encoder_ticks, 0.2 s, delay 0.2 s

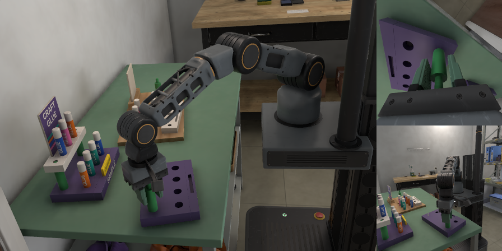R joints -49 57 53 0 70 -84, 462 461 81, 0 1 -100, 73 68 0, 34. Torso joints 465. Base. Camera 197 1151 678, 18 -85 -49, -98 -15 -10
1493,2696,2651,2052,2842,1089,34,465,0,0,2048

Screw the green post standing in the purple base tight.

1493,2700,2644,2052,2846,495,34,465,0,0,2048
